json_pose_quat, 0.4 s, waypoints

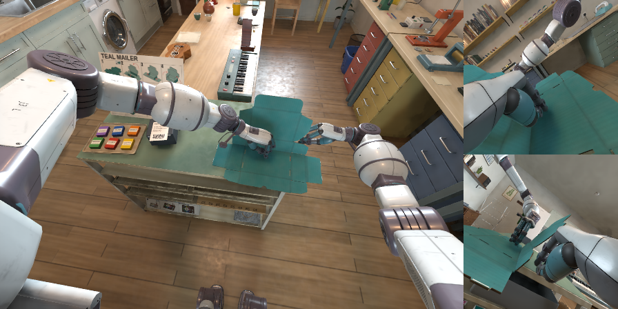R 724 -243 840, 5 73 -68, 3 68 73, 0, tips 20 50 152, 31 64 155, 6 63 154. L 626 -68 839, 2 -33 -94, -2 94 -33, 0, tips 19 -62 146, 33 -63 155, 5 -64 155. Base. Head 8 55. Camera 140 10 1503, 57 8 -82, 14 -99 0
{"right": {"position": [0.724, -0.243, 0.840], "rotation": [0.015, 0.024, 0.917, 0.398], "gripper": 0.000, "thumb": [0.020, 0.050, 0.152], "index": [0.031, 0.064, 0.155], "middle": [0.006, 0.063, 0.154]}, "left": {"position": [0.626, -0.068, 0.839], "rotation": [0.008, -0.009, 0.986, -0.168], "gripper": 0.000, "thumb": [0.019, -0.062, 0.146], "index": [0.033, -0.063, 0.155], "middle": [0.005, -0.064, 0.155]}, "base": [0.000, 0.000, 0.000], "head": [0.141, 0.961]}

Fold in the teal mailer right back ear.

{"right": {"position": [0.724, -0.243, 0.838], "rotation": [0.014, 0.024, 0.917, 0.397], "gripper": 0.001, "thumb": [0.022, 0.052, 0.152], "index": [0.030, 0.062, 0.154], "middle": [0.005, 0.063, 0.154]}, "left": {"position": [0.630, -0.064, 0.810], "rotation": [-0.002, -0.002, 0.990, -0.139], "thumb": [0.017, -0.048, 0.148], "index": [0.035, -0.066, 0.156], "middle": [0.006, -0.064, 0.155]}, "base": [0.000, 0.000, -0.001], "head": [0.140, 0.959]}
